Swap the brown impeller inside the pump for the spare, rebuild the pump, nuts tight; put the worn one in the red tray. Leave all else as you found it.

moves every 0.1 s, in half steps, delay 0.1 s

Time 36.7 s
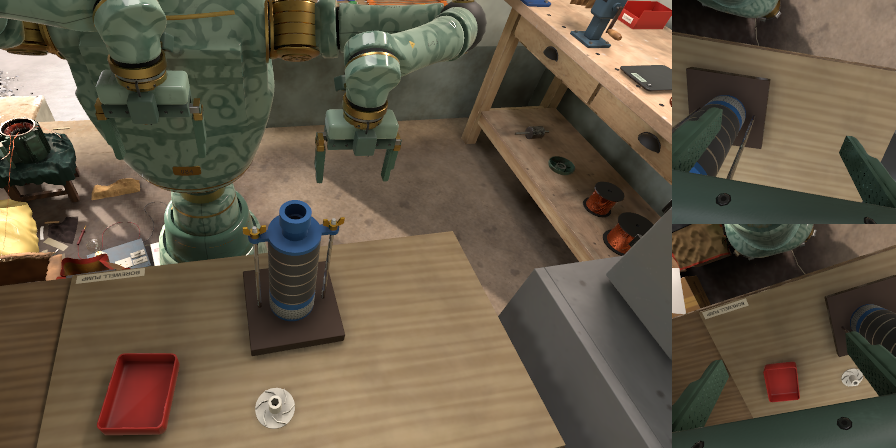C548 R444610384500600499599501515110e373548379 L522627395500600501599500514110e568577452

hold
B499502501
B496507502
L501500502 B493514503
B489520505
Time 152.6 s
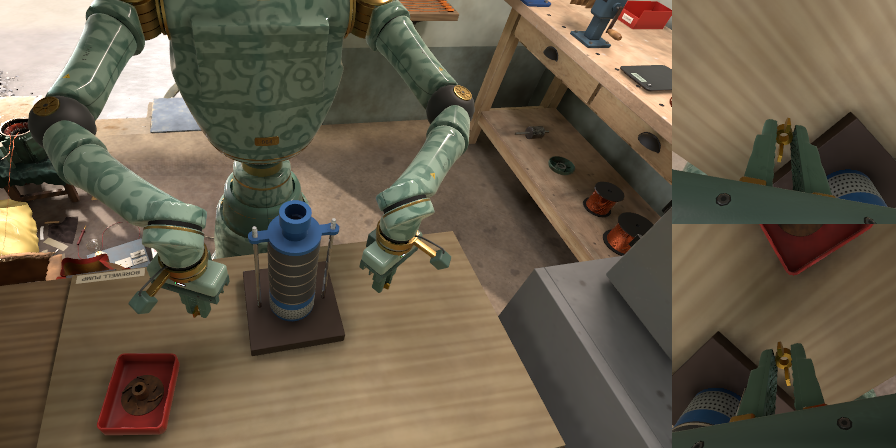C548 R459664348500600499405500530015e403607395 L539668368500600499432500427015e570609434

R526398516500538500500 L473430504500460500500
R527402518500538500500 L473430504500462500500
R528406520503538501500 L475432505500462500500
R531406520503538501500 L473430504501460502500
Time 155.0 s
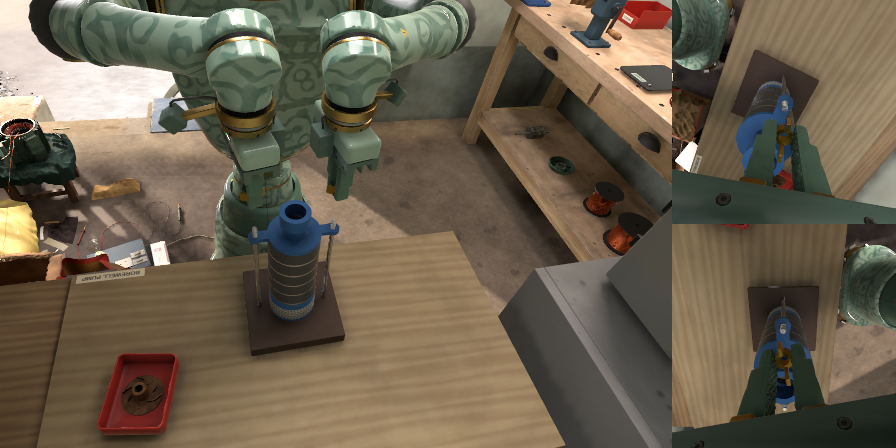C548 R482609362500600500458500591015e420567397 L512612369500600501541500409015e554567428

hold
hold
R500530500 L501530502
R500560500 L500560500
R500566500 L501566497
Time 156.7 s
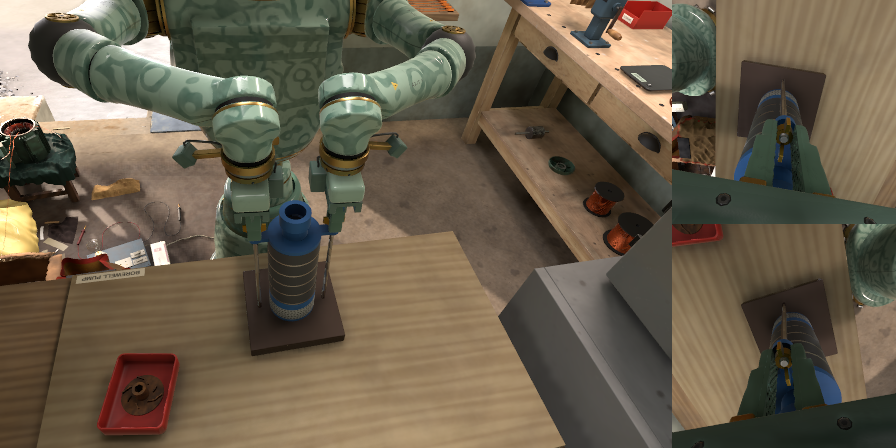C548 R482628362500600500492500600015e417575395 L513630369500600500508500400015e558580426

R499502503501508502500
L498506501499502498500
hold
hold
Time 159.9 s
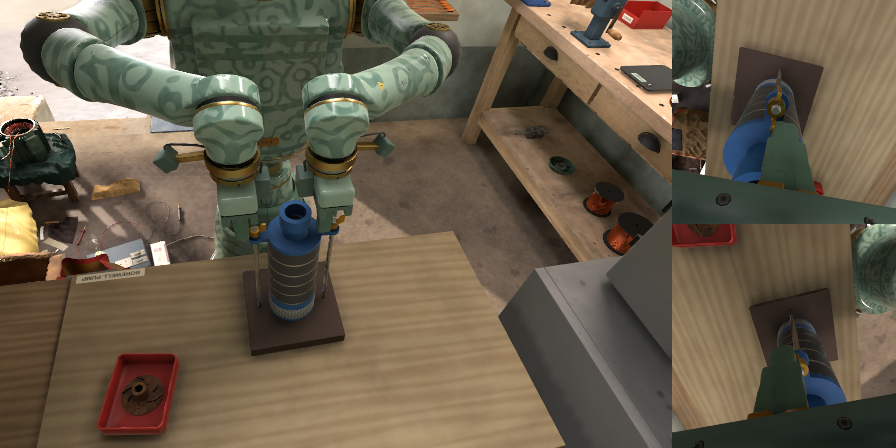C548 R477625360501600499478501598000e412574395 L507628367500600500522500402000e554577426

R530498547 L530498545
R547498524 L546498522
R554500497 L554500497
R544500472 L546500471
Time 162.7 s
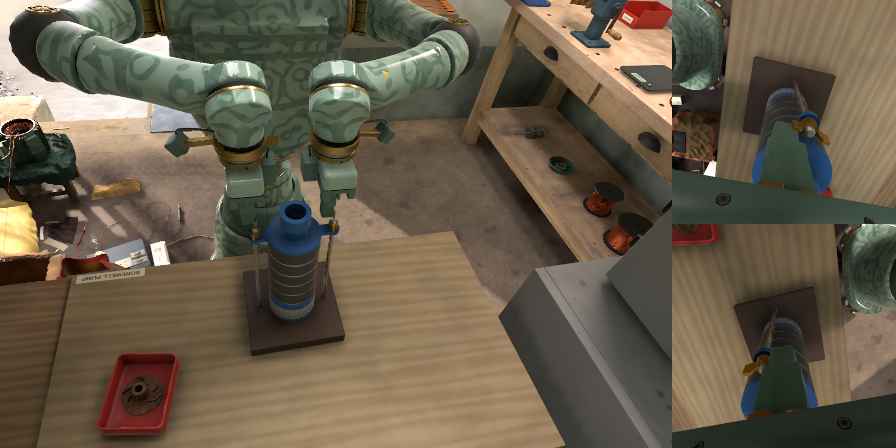C548 R480626367500600499478501598000e414574395 L511628374500600499521500402000e561577428

R536500464 L536500461
R506500452 L505498451
R481502450 L481498450
R459500468 L460500469
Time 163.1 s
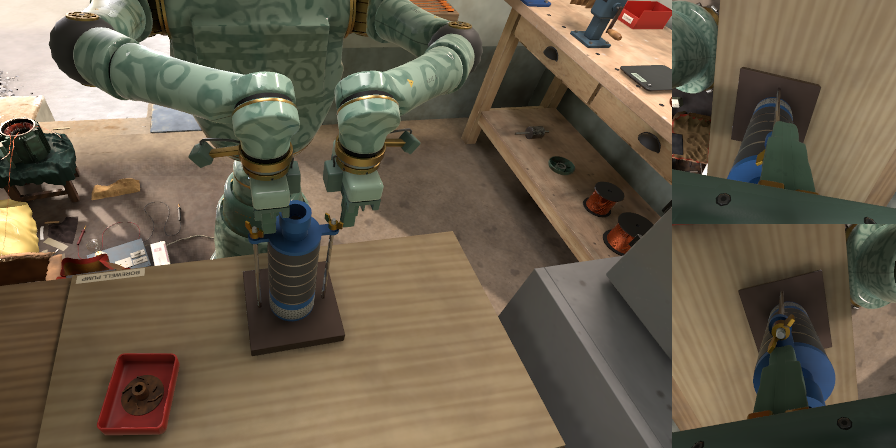C548 R487626360500600500478500597000e424576395 L517629366500600501522501402000e556579426

R449498489 L447500493
R451498516 L449500518
R464500539 L463500537
R489498551 L492500552
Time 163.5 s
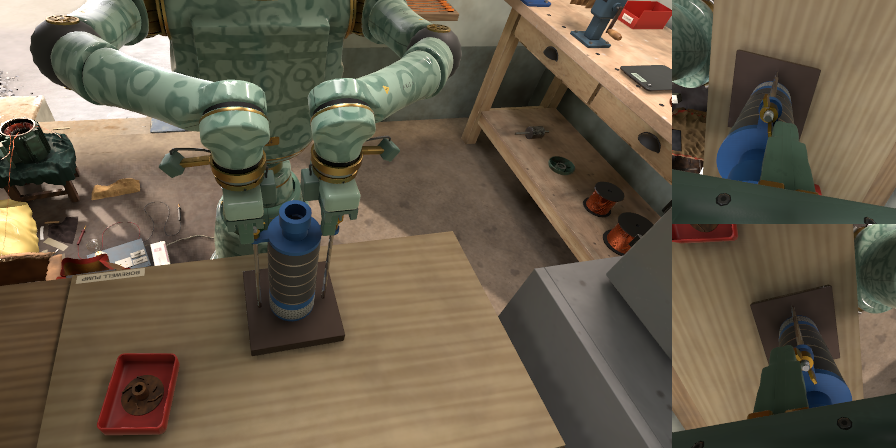C548 R478626359501600500478500598000e413576394 L508629366500600500522500402000e552578425

R514498553 L515498555
R540498541 L539498539
R555500523 L551500518
R548500506 L543500502
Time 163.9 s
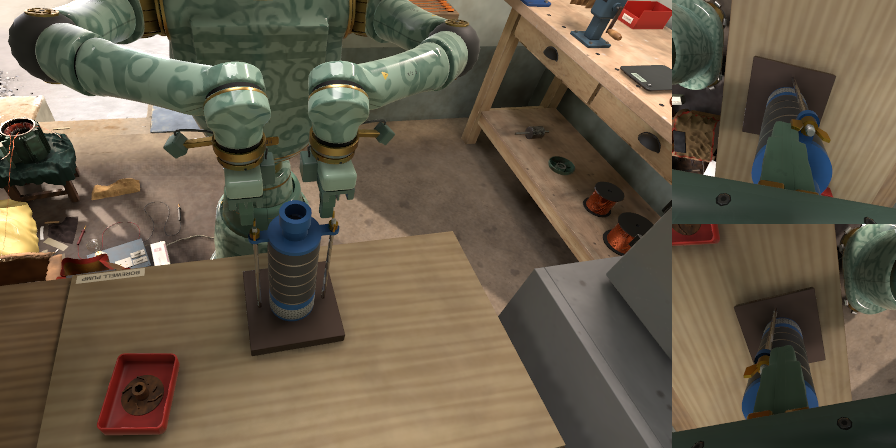C548 R481626367500600499478501598000e416574395 L512629375500600500521500402000e563578429

R527500494 L526498492
R508498487 L510498486
R504498485 L507498486
L505498487
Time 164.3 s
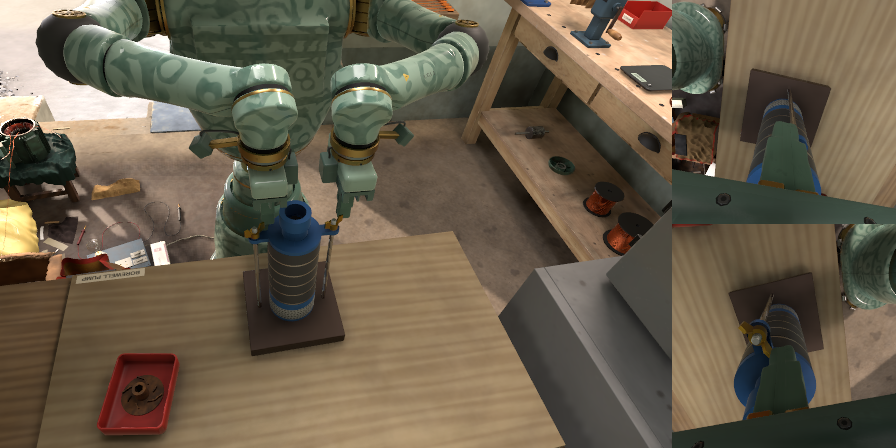C548 R487626367500600500478500597000e421575395 L517629374500600501521501402000e564578430

hold
hold
R499498488 L502498489
R500498486 L503498486
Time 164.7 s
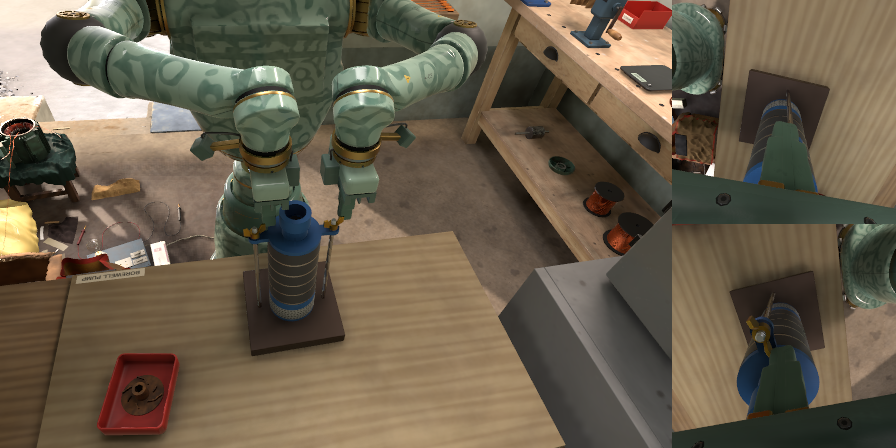C548 R487626367500600501478499597000e421575395 L517629374500600501521501402000e563578429

R500498486 L501498487
hold
hold
R503496498 L506496498
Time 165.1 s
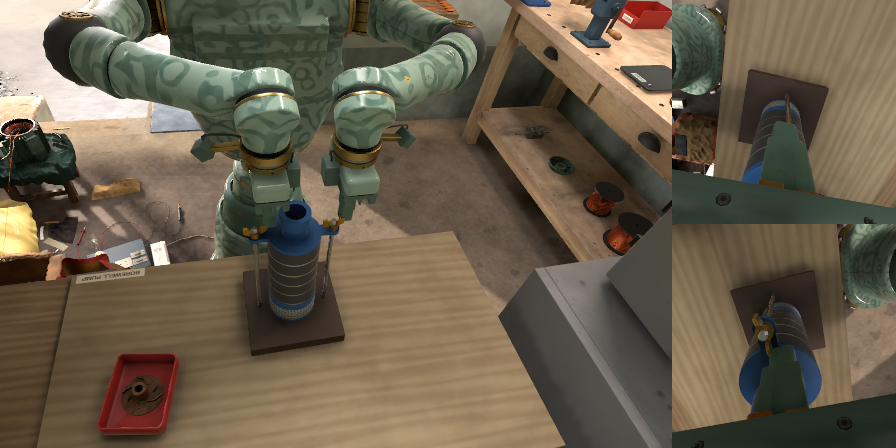C548 R487626366500600501478499597000e422575395 L517629373500600501521501402000e563578429

R506492506 L511490505
R507470507 L512462507
R505446504 L512432507497498499540
R492438503 L521420513497498499540
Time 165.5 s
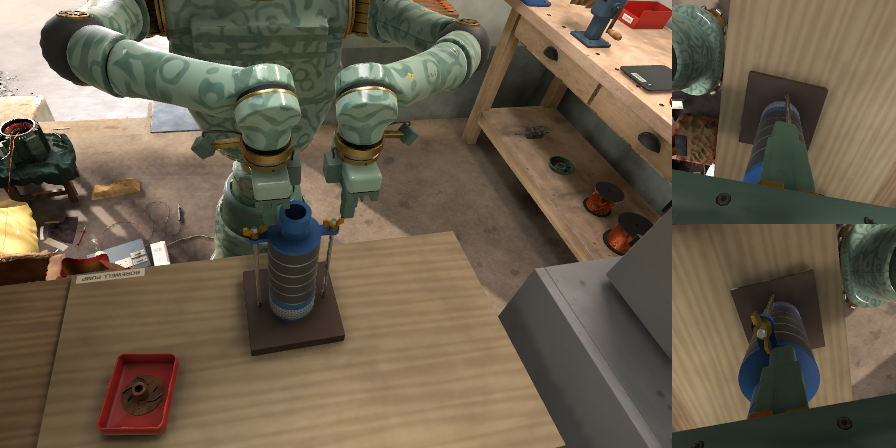C548 R488622367500600500478500598000e422571396 L519624374500600500522500402000e565574431

R476442497500500500540 L535424520500500500540
R456454491500500500540 L546438522500502500540
R434466489500500500540 L548456521500500500540
R418470486500500500540 L529476514502500499530
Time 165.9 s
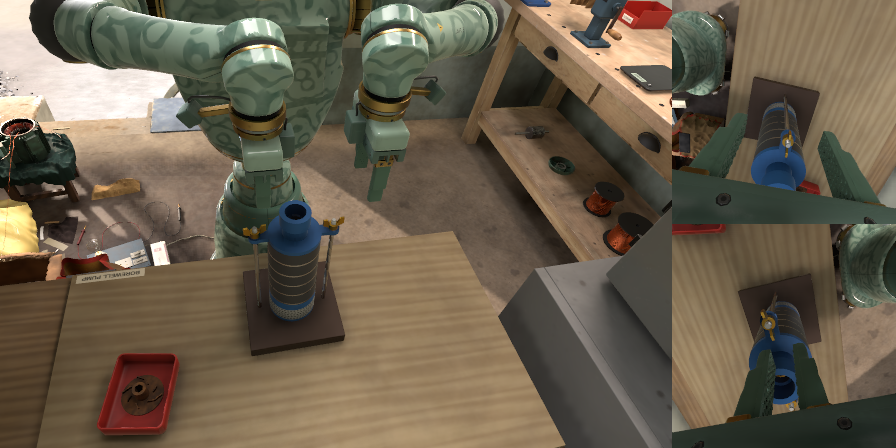C548 R482611366500600500478500598043e415566397 L527609377500600499522499402092e570566437

R413472486500500500540 L509492506
R423478487501500502538
R443484490 L500500500500500500500
R471490496
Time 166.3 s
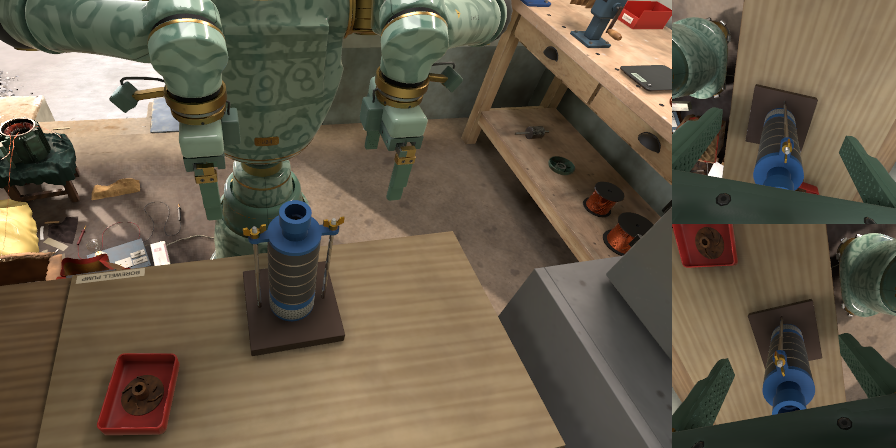C548 R465606363500600500478500598110e402564398 L530607378500600500522500402110e571566437

R490496500
hold
hold
hold
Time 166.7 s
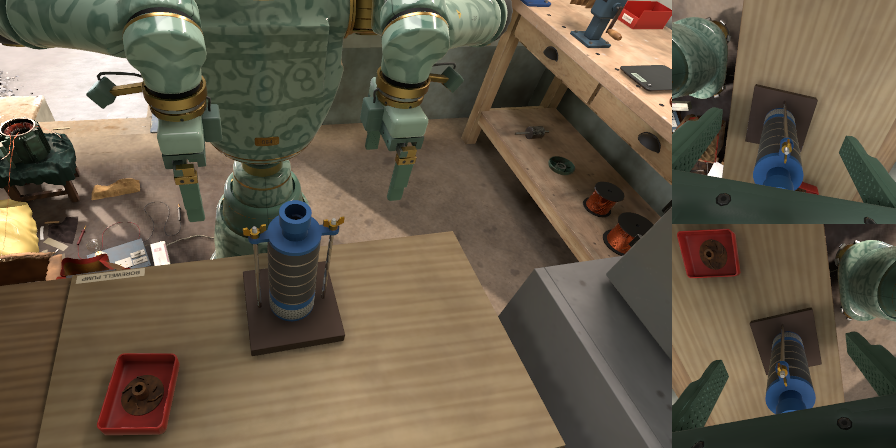C548 R462606362500600500478500598110e401564398 L530607378500600500522500402110e571566437

hold
R501498502
hold
R501500502
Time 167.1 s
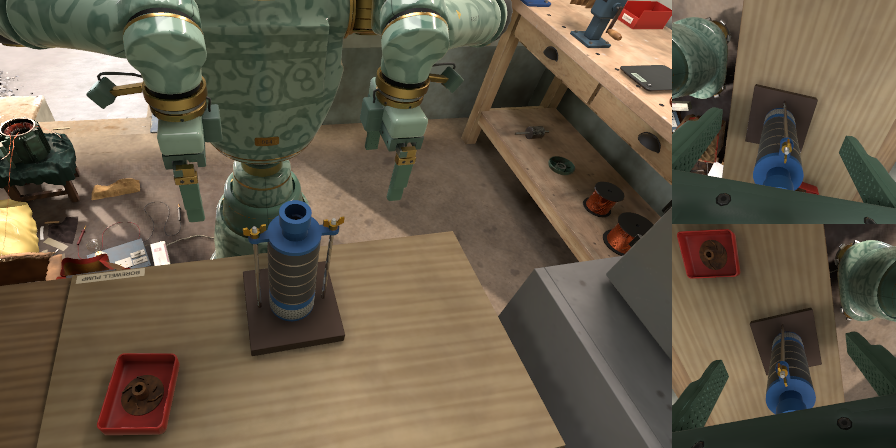C548 R463605362500600500478500598110e402564398 L530607378500600500522500402110e571566437

R501500502
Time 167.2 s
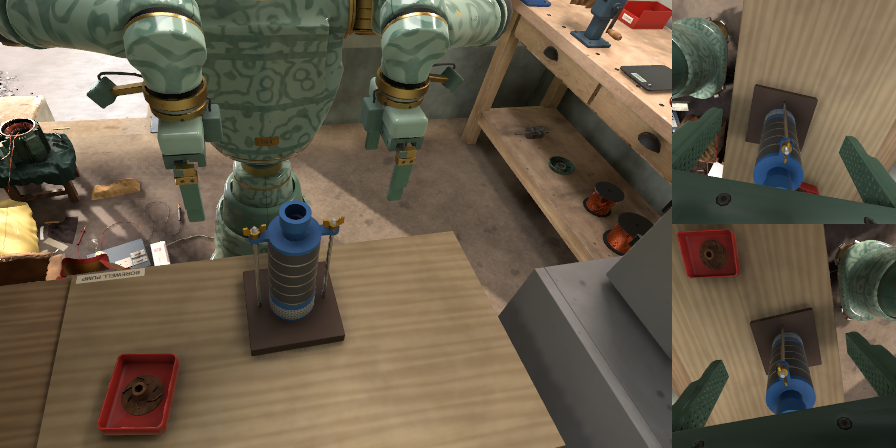C548 R463605362500600500478500598110e402564398 L530607378500600500522500402110e571566437

hold
hold
hold
hold
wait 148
done
